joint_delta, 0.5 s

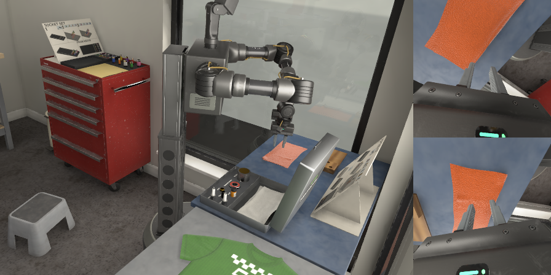R joints 91 3 -112 102 -64 -4 102, 441 -14 82, 0 8 -100, -100 8 1, 34. L joints 93 22 -115 111 -62 -6 83, 455 140 83, 0 -8 -100, -100 8 -1, 34. Torso joints 773. Base. Camera 184 -1653 916, -6 89 -45, 99 11 7

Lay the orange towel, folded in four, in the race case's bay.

R524499470404543584198500 L495488520529489470760500 T501 B500500500
